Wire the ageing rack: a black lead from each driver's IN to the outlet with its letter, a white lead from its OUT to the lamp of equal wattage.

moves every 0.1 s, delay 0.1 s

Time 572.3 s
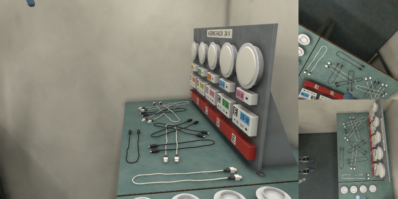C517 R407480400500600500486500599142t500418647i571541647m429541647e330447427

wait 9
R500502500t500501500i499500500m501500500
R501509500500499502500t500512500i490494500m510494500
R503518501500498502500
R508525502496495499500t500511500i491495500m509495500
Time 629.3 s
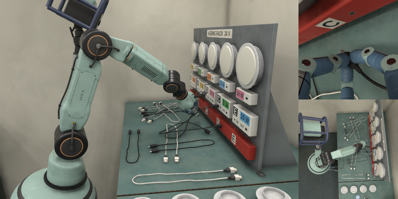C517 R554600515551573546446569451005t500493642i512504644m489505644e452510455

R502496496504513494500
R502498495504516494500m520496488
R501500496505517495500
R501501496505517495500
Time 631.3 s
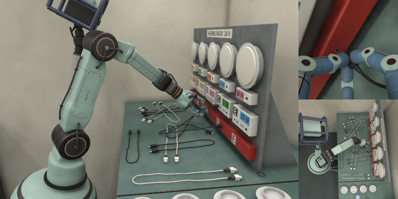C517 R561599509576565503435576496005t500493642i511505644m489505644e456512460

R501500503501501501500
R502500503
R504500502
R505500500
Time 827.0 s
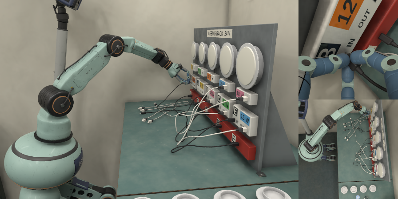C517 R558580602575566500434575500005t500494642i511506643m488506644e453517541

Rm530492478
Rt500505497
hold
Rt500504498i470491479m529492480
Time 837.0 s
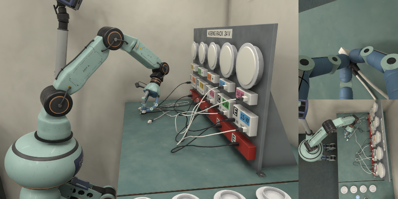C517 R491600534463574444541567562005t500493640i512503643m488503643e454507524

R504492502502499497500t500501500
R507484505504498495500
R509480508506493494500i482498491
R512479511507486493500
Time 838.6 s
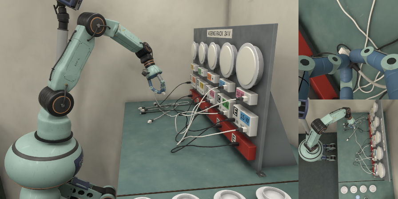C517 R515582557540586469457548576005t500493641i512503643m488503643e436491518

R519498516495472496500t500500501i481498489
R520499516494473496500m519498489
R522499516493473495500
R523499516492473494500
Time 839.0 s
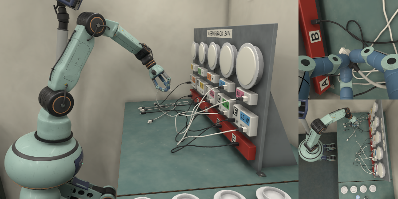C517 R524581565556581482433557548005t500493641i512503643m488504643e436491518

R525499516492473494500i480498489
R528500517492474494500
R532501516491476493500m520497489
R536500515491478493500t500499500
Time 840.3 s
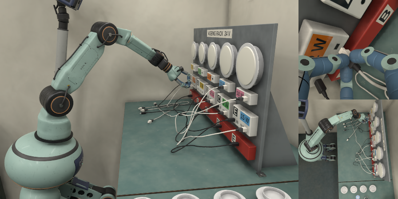C517 R555580579574567505434575495005t500493641i512504643m488504643e448502524

R502499501501500501500
R503498501501500502500
R504499501
R505500500
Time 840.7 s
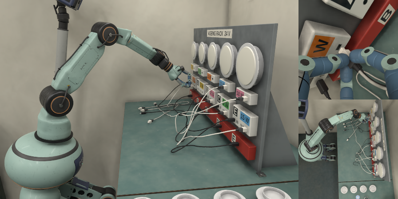C517 R556580580573568505432573495006t500493641i512504643m488504643e448502524

R505500500
R504500500
R504500500
R504500500
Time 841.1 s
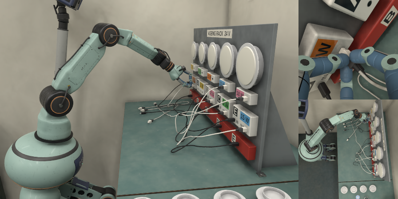C517 R557580580573568505432573495006t500493641i512504643m488504643e449503525

Rm521498488
hold
Rm520497489
hold
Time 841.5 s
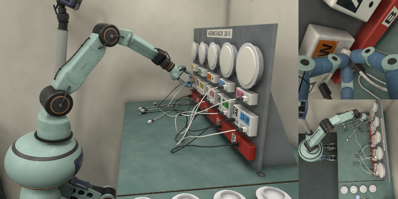C517 R558580580573568505432573495006t500492642i512505643m488505643e450503525

R503501500t500502499i476495486m523495486
R505502499t500506496i473492481m526493482
R506502499i472492481m527492482
R507502499t500505497m527492481
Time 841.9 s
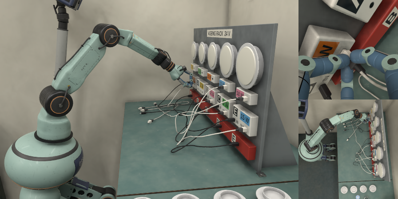C517 R558580580573568506432573495005t500494640i512505643m488505643e450504525

R508502499t500504498i472492481
R509502500
R508503500
Ri473493482m526493482
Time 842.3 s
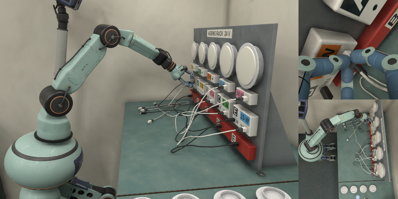C517 R560580580573568505432573495004t500495640i512505643m488505643e451505526

Rt500508495i477489484m523489484
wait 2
R505502499t500506496i479490486m521489486
R503501499t500505497i480490487m520490487
R500501499t500504497i480491488m520491488
R498501499i481492488
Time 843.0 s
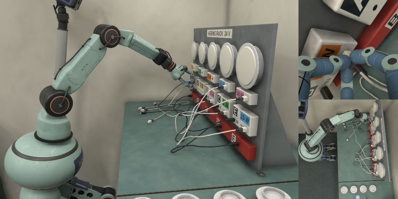C517 R559580580573568506432573495004t500495640i512504643m488504643e451504525

Ri482493489m519493489
hold
R500500500t500504498i482495490
Rm519494489
Rt500503498i487496493m515495492
Rt500501500i495498498m505499498
Rt500499500i501500500m499500500
R499500500t500497500i502502500m497502500
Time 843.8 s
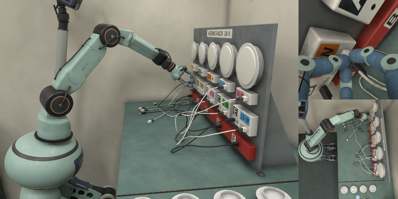C517 R559580580573568505432574495006t500494640i513503644m486503644e450504525

Rt500495500i504503500m496503500
R500500500t500488503i507507501m494507501
Rt500487505i507508502m494507502
Rt500488505i505506502m496506502
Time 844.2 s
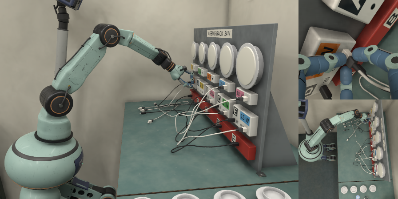C517 R559580580573568505432573495023t500483643i519509644m481509645e450504525

Ri503503502
R500499500t500492503m499502501
R499498500t500490504i501501501m499501501
Rt500489505
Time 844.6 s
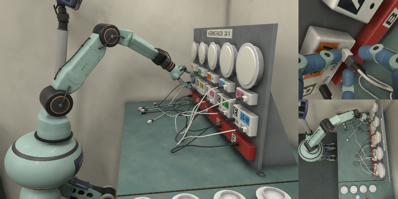C517 R558580580573568505432573495030t500480644i522512646m479512646e450503525

Rt500489504
Rt500489504
Rt500488503
R501498499t500497503i496498500m504498500
R496493499500498500500t500500502
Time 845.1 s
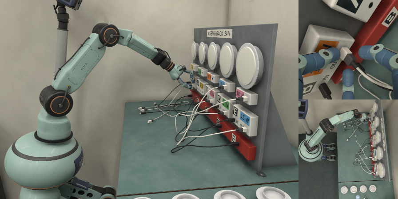C517 R558580580573568505432573495031t500479645i522512647m479512647e450503525

R489487499499496499500t500500501i497499499m503499499
R479482499499492497500t500509496i490494495m510494495
R471478500499488495500t500502499i499499500m501499500
R464475501499484493500
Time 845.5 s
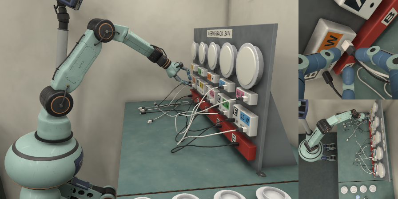C517 R551573579575565511436576489019t500482645i515509644m485509644e445498521

R460475502498480493500
R457479504497476495500
R456485506497475496500
R458492508497474497500
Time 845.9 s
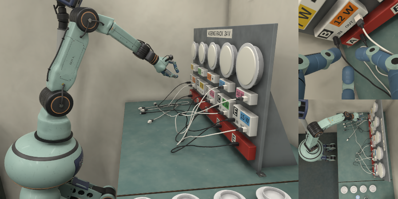C517 R533563581574559534450581468023t500480646i517510646m483510646e431487509

R459498511496473498500
R460505513496473499500
R461511516497473499500
R462517518497473500500
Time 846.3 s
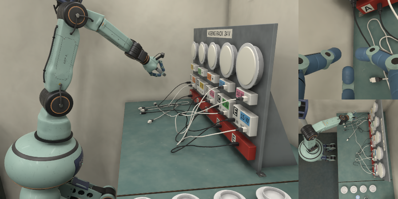C517 R514562586558559557471580447023t500480646i517510646m483510646e421482501

R463522520497473500500
R464527521497474502500
R465530521496475505500
R466531521495476506500
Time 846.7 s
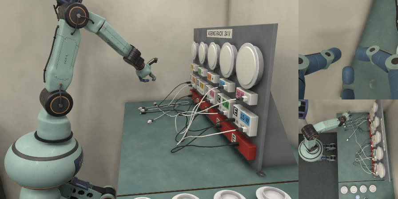C517 R497572594531562572493577436023t500480646i517510646m483510646e422482501

R469530519494478506500
R474526516495483506500
R478521513496488505500
R483515509498493504500
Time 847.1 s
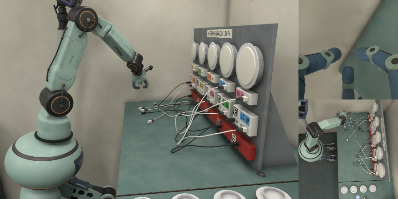C517 R482585601505570571506571430023t500480646i517510646m483510646e429486508

R488509505499496503500
R493505503
hold
hold
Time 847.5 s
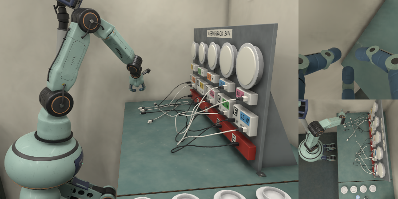C517 R478588603498571570508570429023t500480646i517510646m483510646e432487511

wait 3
B501497500
B503492500
B505486500
B507480500
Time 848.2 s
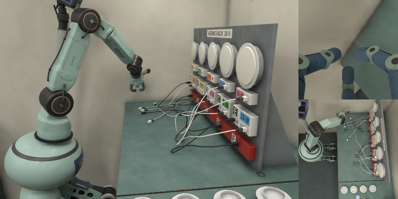C517 R479588601498571570508570429023t500480646i517510646m483510646e433487508

B509476500
B511472500
B512469500
B513467500
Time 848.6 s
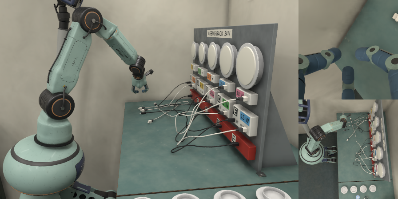C517 R484588590498571570508570429023t500480646i517510646m483510646e438487496

B513465500
B513465501
B513466501
B513468500
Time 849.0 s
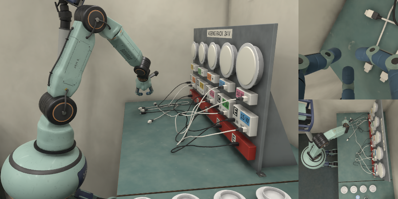C517 R490588577498571570508570429023t500480646i517510646m483510646e444487485

B512469500
B510473500
R499500500 B509477500
B507482500
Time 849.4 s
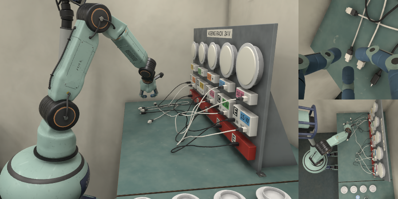C517 R496588563498571570508570429023t500480646i517510646m483510646e451487469

B505487500
B503493500
hold
hold
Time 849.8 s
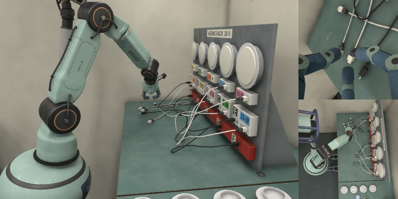C517 R499588558498571570508570429023t500480646i517510646m483510646e453487466

hold
hold
hold
R501505500500497500500
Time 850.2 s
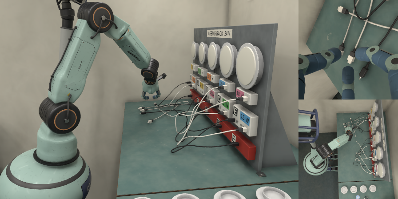C517 R499588558498571570508570429023t500480646i517510646m483510646e453487466

R501510500499493501500
R502510500499488501500
R503508500500483500500
R503507500500479499500
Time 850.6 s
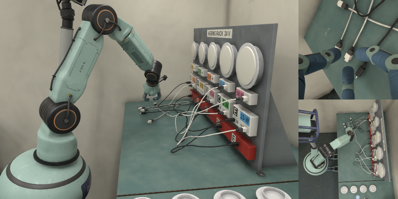C517 R499592558488572569517570430023t500480646i517510646m483510646e459491469

R503507500501476499500
R503506500501474499500
R503505501501473499500
R503505501500472499500
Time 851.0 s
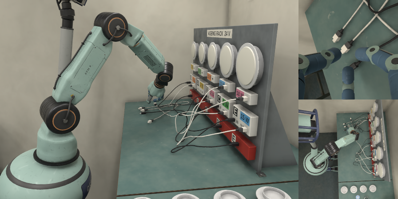C517 R499594558468571562539570440023t500480646i517510646m483510646e466497474

R503505501500472498500
R503504501500473498500
R502504501499473499500
R502504502498473499500
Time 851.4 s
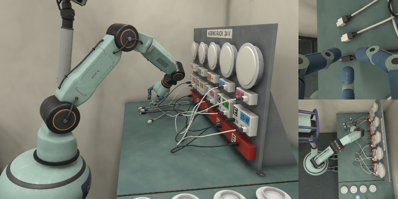C517 R500596558445573541564568465023t500480646i517510646m483510646e476510484

R501505503498474498500
R501505502498475499500
R500506502497476499500
R499507502497480500500
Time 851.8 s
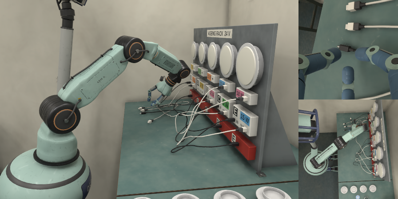C517 R500598558436574518574566488023t500480646i517510646m483510646e480520492

R498507502497484500500
R498508500497490501500
R497509500497495501500
R498507500
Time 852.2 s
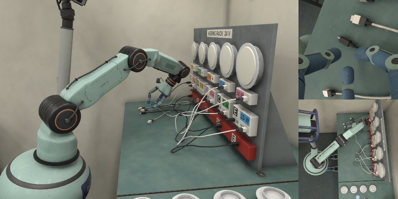C517 R500601558434575498575566504023t500480646i517510646m483510646e481530500

R499503500500499500500
R500500500
hold
R499500500
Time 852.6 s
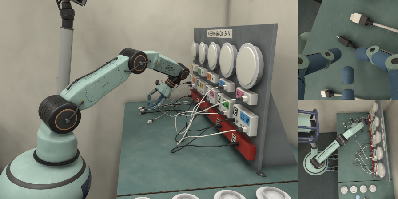C517 R499603558433575496574567505023t500480646i517510646m483510646e481532501

R495503500
R491505500500499500500
R488507500500498500500
R486508500500497500500
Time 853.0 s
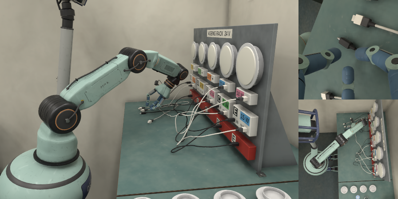C517 R496605557433575496574567505023t500480646i517510646m483510646e480530501

R485508500
R485507500500499500500
R487507499
R489506499
